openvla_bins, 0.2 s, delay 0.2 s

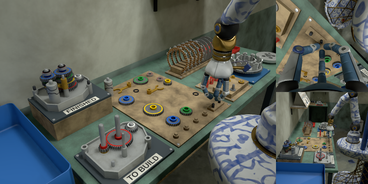R 277 15 875, 1 86 51, -57 43 -70, 11, tips 0 -15 145, 12 7 144, -10 6 144. Base. Camera 528, -3 -86 -51

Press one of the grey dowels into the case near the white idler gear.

128 128 128 128 127 127 37 128 128 128 128 128 128 128 128 128 128 128 128
